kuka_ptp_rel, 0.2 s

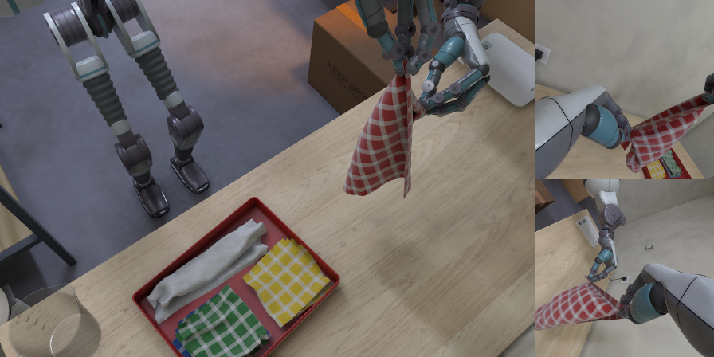R joints 153 13 -106 90 88 -43 -6, 784 211 1289, 63 -11 -77, 16 99 0, 0, tips 21 55 153, 31 66 156, 3 61 155. L joints 117 75 -93 98 140 -27 18, 789 330 1122, 9 -90 -43, -100 -10 0, 0, tips 19 -53 152, 28 -63 154, 6 -66 155. Torso joints 430. Base. Camera 1067 -233 1790, -41 29 -87, 58 81 0

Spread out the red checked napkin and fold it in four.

R: PTP_REL {A1 0.04, A2 0.09, A3 -0.06, A4 0.60, A5 -1.56, A6 0.86, A7 0.10}
L: PTP_REL {A1 -1.65, A2 -0.29, A3 1.38, A4 -0.48, A5 2.77, A6 -0.40, A7 -2.82}
